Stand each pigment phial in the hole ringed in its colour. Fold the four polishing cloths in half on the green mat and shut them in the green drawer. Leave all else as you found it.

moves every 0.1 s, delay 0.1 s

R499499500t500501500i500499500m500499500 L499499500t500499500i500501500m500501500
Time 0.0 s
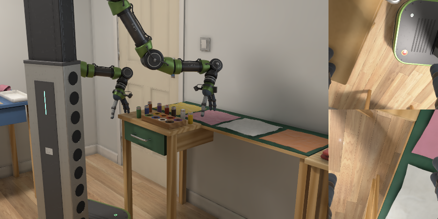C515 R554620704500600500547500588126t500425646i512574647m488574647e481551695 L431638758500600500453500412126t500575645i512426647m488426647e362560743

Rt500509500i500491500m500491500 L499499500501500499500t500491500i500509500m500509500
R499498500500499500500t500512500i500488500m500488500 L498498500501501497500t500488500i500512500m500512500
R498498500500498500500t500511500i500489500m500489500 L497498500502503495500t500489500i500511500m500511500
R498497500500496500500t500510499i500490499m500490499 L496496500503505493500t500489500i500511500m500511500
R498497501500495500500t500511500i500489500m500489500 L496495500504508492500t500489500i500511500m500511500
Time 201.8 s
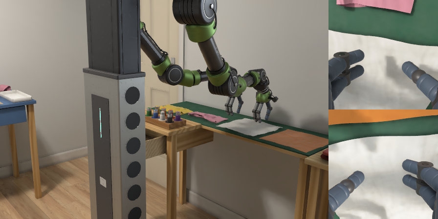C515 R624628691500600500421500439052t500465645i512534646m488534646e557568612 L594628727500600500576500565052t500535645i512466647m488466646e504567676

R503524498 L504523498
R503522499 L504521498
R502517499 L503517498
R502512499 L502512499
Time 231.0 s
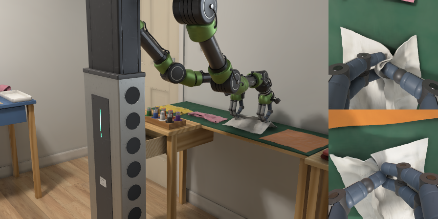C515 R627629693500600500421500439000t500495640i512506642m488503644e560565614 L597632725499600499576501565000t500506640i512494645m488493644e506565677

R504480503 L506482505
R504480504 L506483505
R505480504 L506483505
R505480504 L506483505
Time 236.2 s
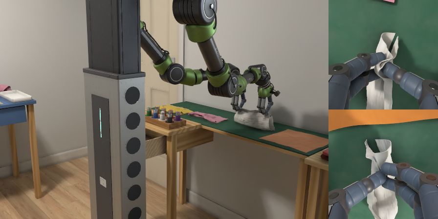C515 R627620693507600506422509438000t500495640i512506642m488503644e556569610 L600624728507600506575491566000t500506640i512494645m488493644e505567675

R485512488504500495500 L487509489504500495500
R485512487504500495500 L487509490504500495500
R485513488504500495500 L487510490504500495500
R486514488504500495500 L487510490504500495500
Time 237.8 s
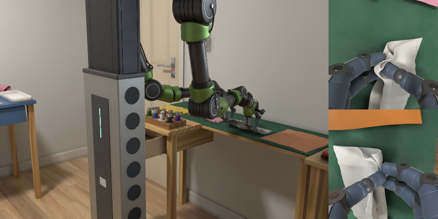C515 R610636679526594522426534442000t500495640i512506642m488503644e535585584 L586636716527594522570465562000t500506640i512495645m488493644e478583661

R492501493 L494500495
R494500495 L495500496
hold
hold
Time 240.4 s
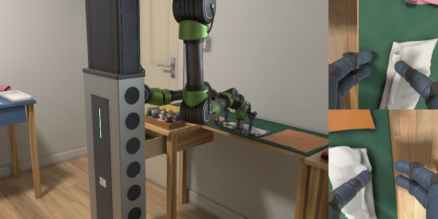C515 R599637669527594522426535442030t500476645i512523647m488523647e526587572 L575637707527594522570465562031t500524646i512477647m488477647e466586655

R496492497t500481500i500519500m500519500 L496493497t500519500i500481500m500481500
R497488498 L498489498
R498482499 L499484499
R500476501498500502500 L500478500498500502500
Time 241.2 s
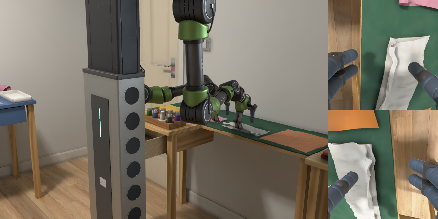C515 R598627669524595519425531441069t500456645i512542647m488542647e527587574 L574628706524595520571469563069t500544646i512458647m488458647e467586656

R517478518495500506500 L511476516495500507500
R519482520495500506500 L514480518495500507500
R520484522495500507500 L515482519495500506500
R521485522495500507500 L516484520495500506500
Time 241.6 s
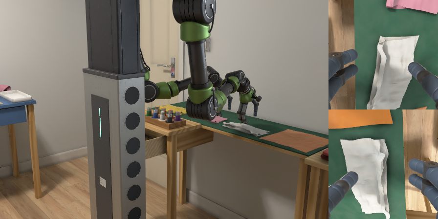C515 R603620674517597514424522440069t500456645i512542647m488543647e534585584 L577620711517598515573478564069t500544646i512458647m488458647e476584660

R521485522495500506500 L516485521495500506500
R521485522495500506500 L516485521495500506500
R521486522495500506500 L516485522495500506500
R521486522495500506500 L516485521495500506500
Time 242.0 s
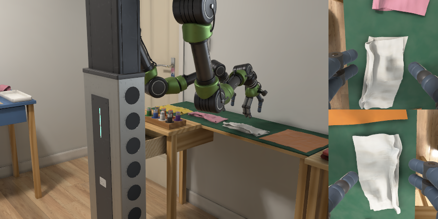C515 R610616681510599508422513439069t500456645i512542647m488543647e543580596 L583616717510599509574486565069t500544646i512458647m488458647e486580666

R521486521495500506500 L516486521495500506500
R519487520496500505500 L515487519495500505500
R516489517496500505500 L513489516496500505500
R512491513 L509491512497500504500
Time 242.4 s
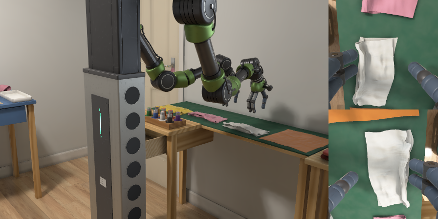C515 R616612688503600503422504438069t500456645i512542647m488543647e551573606 L588612724504600503575495566069t500544646i512458647m488458647e496573672

R508493509498500502500 L506493508
L503495504499500501500
hold
hold
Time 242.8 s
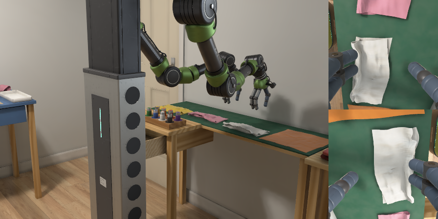C515 R620610692500600500422500438069t500456645i512542647m488543647e556569612 L591610727500600500575500566069t500544646i512458647m488458647e501569676

L499499500
hold
hold
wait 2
B500494500
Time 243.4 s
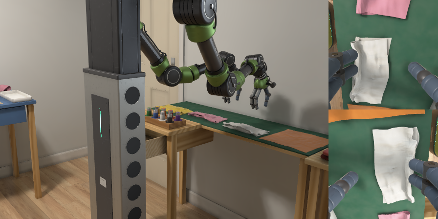C515 R620610692500600500422500438069t500456645i512542647m488543647e556568612 L591609727500600500575500566069t500544646i512458647m488458647e502569676

B500484500
B500471500
B500460500
B501450500
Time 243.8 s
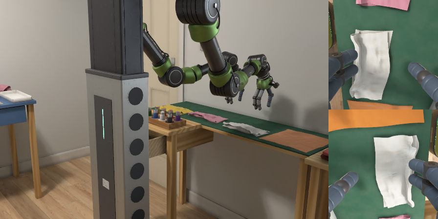C515 R624609687501600499422500438069t500456645i512542647m488543647e559568607 L595610722500600500575500566069t500544646i512458647m488458647e505569672

B501442500
R500499499500500501500 B501437501
B500435501
B500434500
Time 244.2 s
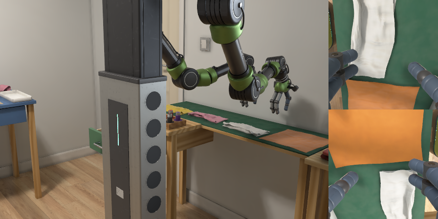C515 R641610667500600500422500438069t500456645i512542647m488543647e575568590 L612609703500600500575500566069t500544646i512458647m488458647e521569654

B501435500
R499499499 B501438500
B501444500
B500452500
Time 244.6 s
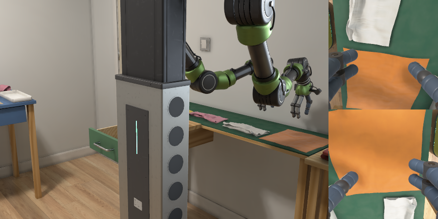C515 R659610647499600500422499438069t500456645i512542647m488543647e593568569 L629609682500600500575500566069t500544646i512458647m488458647e538569633

B500462500
B500473500
B500485500
hold
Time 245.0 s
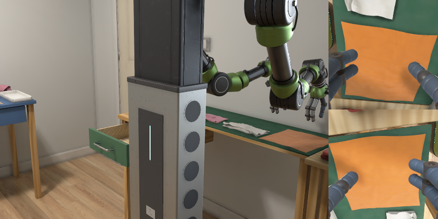C515 R668610635499600500422499438069t500456645i512542647m488543647e604568556 L639609671500600501575500566069t500544646i512458647m488458647e549569620

hold
hold
hold
hold
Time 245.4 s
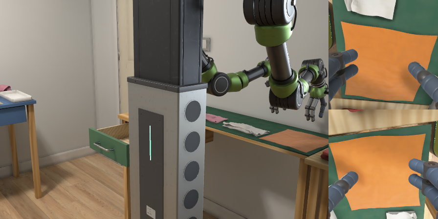C515 R668609636500600500422499438069t500456645i512542647m488543647e604568556 L638609671500600500575500566069t500544646i512458647m488458647e550569620

R500501498t500502500i500498500m500497500 L500501498t500498500i500502500m500502500
R500504499t500506500i500496500m500495500 L500504499t500494500i500505500m500505500
R500510501t500502500i500498500m500498500 L499510501t500498500i500502500m500502500
R500516501t500509499i500493499m500494499 L500516502t500491499i500507499m500507499
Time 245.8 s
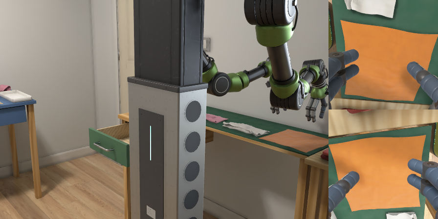C515 R668610635499600500422499438064t500459645i512540647m488540647e604568555 L639610671500600500575500566064t500541646i512460647m488460647e550569619

R501520501t500499500i500500499m500501500 L501521502t500501500i500499500m500499500
R501523501i500501500m500501500 L501523501i500499500m500499500
R502525501 L501525501
R501526501 L501525501
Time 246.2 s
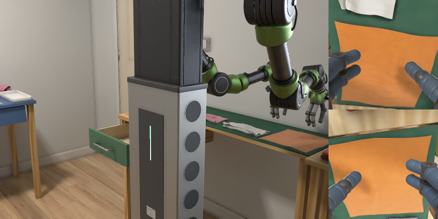C515 R669617636499600499422499438062t500460645i512539646m488539646e604568555 L639617672500600500575500566062t500540646i512461646m488461647e550569619

R501526501 L501526501500500500500
R501526501 L502526501
R501525501 L502526501
R502526501 L502526501500500500500
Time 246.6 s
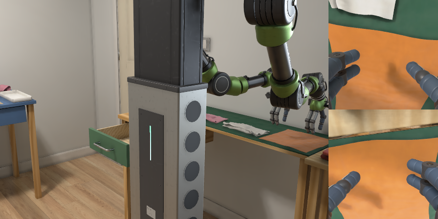C515 R669625637499600500422499438063t500459645i512540647m488540646e605568556 L640625672500600500575500566063t500541646i512460646m488460647e550569620

R502526501 L501525501
R502525501 L501525501
R501524501 L501524501500500500500
R501521501 L501522501
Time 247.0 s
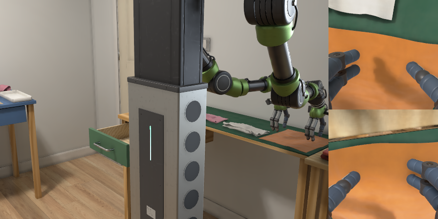C515 R670634637499600499422499438063t500459645i512540647m488540646e606567557 L641634673499600500575501566063t500541646i512460646m488460647e551567621

R500517501500501500500 L501517501
R500512500 L500512501
hold
hold
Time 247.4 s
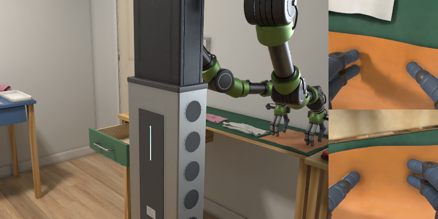C515 R671639638499600499421499438063t500459645i512540647m488540646e607565559 L641639673499600500575501566063t500541646i512460646m488460647e553565622

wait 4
R499499500
hold
R499499500
hold
hold
L499500500
R499501499 L499501500
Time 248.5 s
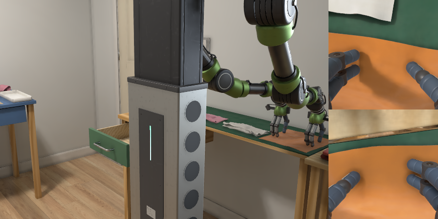C515 R671640638499600499421499439063t500459645i512540647m488540646e607564559 L641640673499600500575501566063t500541646i512460646m488460647e553565622

R499503499 L499503500
R499505499 L499504499
R499505499 L499504499
R499505500 L499505499
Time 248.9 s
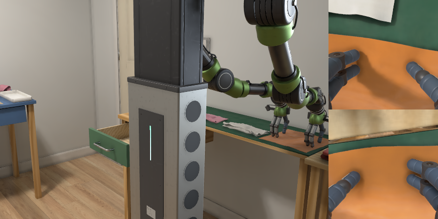C515 R671641638499600499421499439063t500459645i512540647m488540646e607564559 L641641674499600500575501566063t500541646i512460646m488460647e554565622

R499506499
Ri500499500 Lt500501500
R499505499 L499504499
Rt500498501
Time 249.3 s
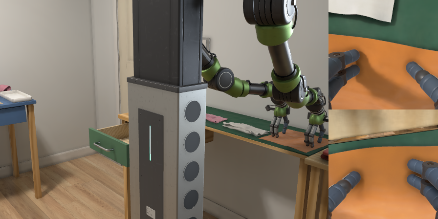C515 R671641638499600500421499439064t500460645i512541646m488540646e608563560 L641641674500600500575500566063t500541646i512460646m488460646e554564622

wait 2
R499504499m500499501
Ri500498501 Li500500501
hold
Rt500497500 Lt500502500
R499504499t500496500i500497500m500498500
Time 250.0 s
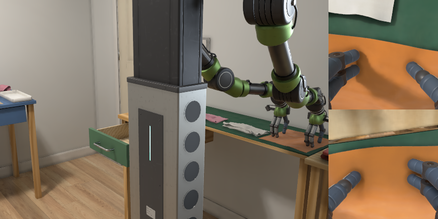C515 R671641638499600500421499439063t500460646i512541647m488541647e608563560 L641641674499600500575500566064t500541645i512460647m488460646e554564622

hold
R499503499t500504500i500495500m500495500 L499503499t500495500i500505500m500505500
Rt500505500
hold
Rt500505500i500495500m500495500 L499504499t500495500m500505500
R498504499t500505500 Lt500495500m500505500
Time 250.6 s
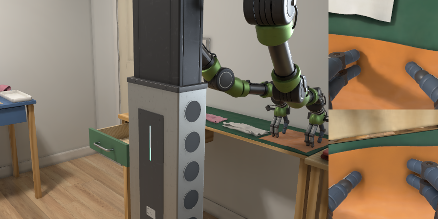C515 R671641638499600500421499439061t500461646i512540647m488539647e608563560 L641641674499600500575501566061t500539645i512460647m488462647e554564622

Rt500501500i500495500m500495500 Li500501500
L498503499t500500499m500505500
Ri500495500m500495500 Lt500501500
Rm500499500 Lt500501500m500505500
L499504499t500499500m500501500
Rt500507499i500495499m500495499 L499504499500500500500t500486498i500510499m500510499
Rt500520495i500485497m500485497 Lt500474494i500519497m500519496
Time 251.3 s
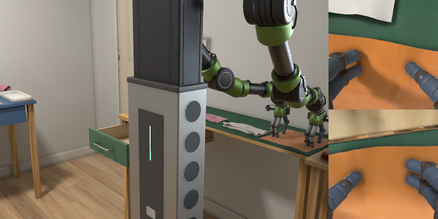C515 R671641638499600499421499439060t500462646i512539647m488538647e608563560 L641641673499600500575501566060t500539645i512461646m488463647e554564622

Rt500531490i500476494m500476494 Lt500466489i500527494m500527493
R499503499t500532489i500472494m500474494 L500503500500500500500t500472490i500527494m500528493
R500502499t500524491i500473493m500478494 Lt500481492i500526493m500521494
Rt500515495i500479495m500483496 Lt500488497i500518496m500515497
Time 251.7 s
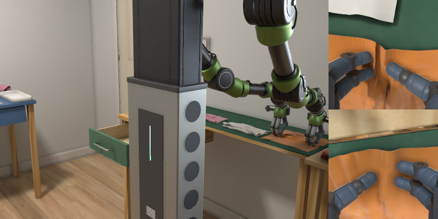C515 R670642638499600499421499439015t500488638i512522643m488518642e608563560 L641642673499600499575502566008t500508637i512481643m488485641e554564622

Rt500486510i500507505m500508506 L499499499t500491498i500513497m500512497
Rt500483511 Lt500492499i500510498m500512497
Rt500496505i500501502m500500502 Lt500490497i500511497m500513496
Rt500516493i500488496m500487496 Lt500489496i500512496m500513496
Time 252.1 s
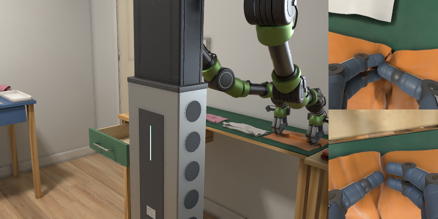C515 R671641638499600500421499439009t500488642i512514644m488513644e608564560 L641642673499600499575501566000t500501636i512493641m488494641e554564622

Rt500526485i500480491m500480491 Lt500488494i500512495m500513495
Rt500522488i500481493m500481492 Lt500487493i500513494m500514494
Lt500486493i500514494m500515494
Lm500515493
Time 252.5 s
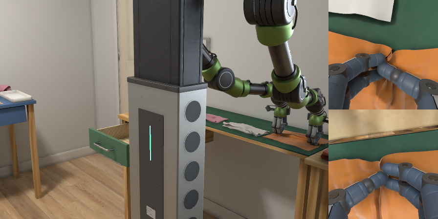C515 R671642638499600499421499439000t500497639i512507642m488508643e608564560 L641641673499600499575501566000t500501638i512494642m488495643e554564622

Ri500486494m500484493 Lt500486492
Rt500516491 Lt500485491i500515493m500516492
hold
R500499500t500517490i500485493 L498502499
R500497500m500483492 L498500499
R500494500 L499497499t500484491m500516492
R500490500 L499493499
R499487500 L499489500i500515493m500516492
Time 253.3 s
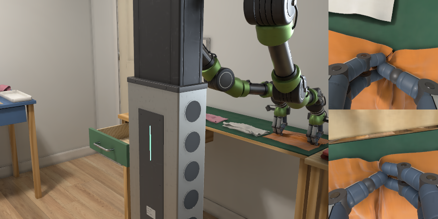C515 R671641638499600499421499439000t500497640i512506643m488507644e608564560 L641641673499600499575501566000t500501639i512495643m488496643e554564622

R499483500 L499484500t500484490i500516492
R499481500 L500481500m500516491
R501479501 L501480500t500484490i500516492
R501479502 L502480501m500516492
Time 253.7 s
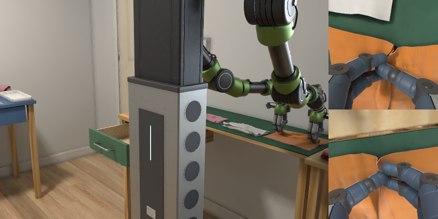C515 R671637638499600500421499439000t500497640i512506643m488507644e607565559 L642637674499600499575501566000t500498638i512497643m488498643e553565622

R502479502 L502480501t500512507i500493504m500494504
R502483502 L502483501t500508507i500498504m500498504
hold
Lt500504502i500501500m500501500
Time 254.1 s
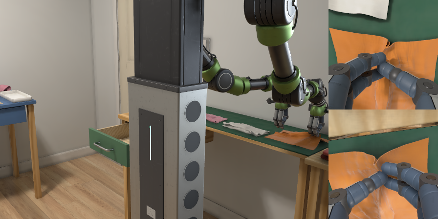C515 R672631639499600499421499439000t500497640i512506643m488507644e607564559 L642631674499600499575501566000t500502642i512494646m488496646e554565622

Lt500488494i500512495m500512494
Lt500477485i500520489m500521488
Lt500480487i500517491m500517490
Lt500498496i500500497m500501497
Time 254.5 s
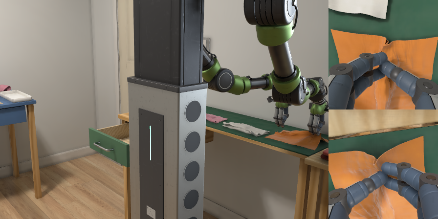C515 R672630639499600499421499439000t500497640i512506643m488507644e607564559 L643630674499600499575501566000t500502643i512498645m488498645e554565622

Lt500520503i500481501m500481501
Lt500526504i500477502m500478502
Lt500527505i500477503m500478503
Lt500516502i500484502m500483502
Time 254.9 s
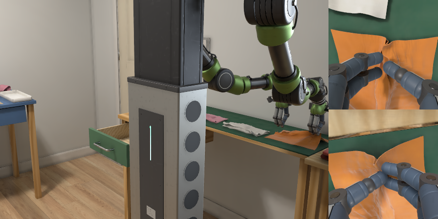C515 R672630639499600499421499439000t500497640i512506643m488507644e607564559 L643630674499600499575501566010t500514644i512486645m488487645e554565622

Li500492500m500490500
Li500496500m500495500
hold
hold
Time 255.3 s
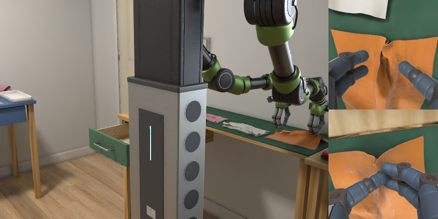C515 R672630639499600499421499439000t500497640i512506643m488507644e607564559 L643630674499600499575501566042t500530646i512471647m488471647e554565622

L499500499
L499503499
L498506498
L498509498
L498512498
L498514498
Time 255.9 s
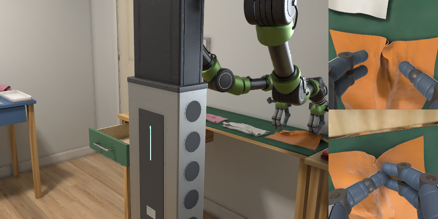C515 R672630639499600499421499439000t500497640i512506643m488507644e607564559 L643632674499600499575501566042t500530646i512471647m488471647e554565622

L499514498
L499514497
L499513497
L498511498
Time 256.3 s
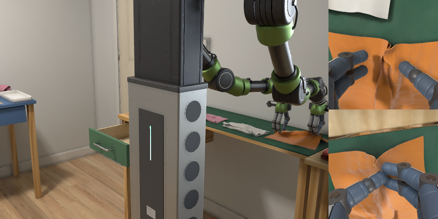C515 R672630639499600499421499439000t500497640i512506643m488507644e607564559 L642636674499600499575501566042t500530646i512471647m488471647e554565622

L498508498
L499504499
hold
hold
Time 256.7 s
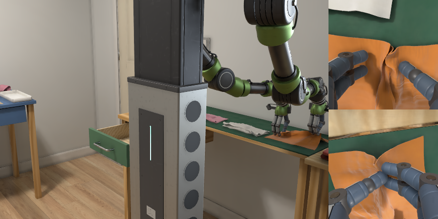C515 R672630639499600499421499439000t500497640i512506643m488507644e607564559 L642640673499600499575501566042t500530646i512471647m488471647e554564622

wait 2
L499500499
L499502499
L499503499
L499503499
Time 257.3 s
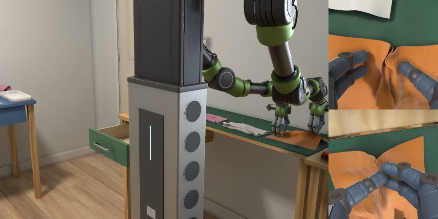C515 R672630639499600499421499439000t500497640i512506643m488507644e607564559 L642640673499600499575501566042t500530646i512471647m488471647e555564622

L499503499
L498504499
hold
hold
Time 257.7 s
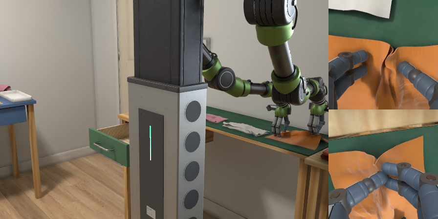C515 R672630639499600499421499439000t500497640i512506643m488507644e607564559 L642641673499600500575501566041t500530645i512471647m488471647e555564622

hold
L498503499t500501500
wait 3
Lt500510501i500492500m500492500
L498502499t500521500i500481499m500481499
Lt500533498i500469498m500469498
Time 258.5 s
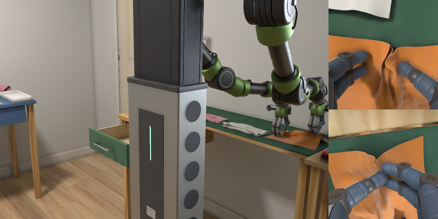C515 R672630639499600499421499439000t500497640i512506643m488507644e607564559 L642641673499600500575501566042t500530645i512470647m488471647e555564623

Lt500535497i500468497m500468497
L498503499t500530496i500475497m500480498
Lt500518496i500484497m500495499
Lt500504500i500496500m500502501
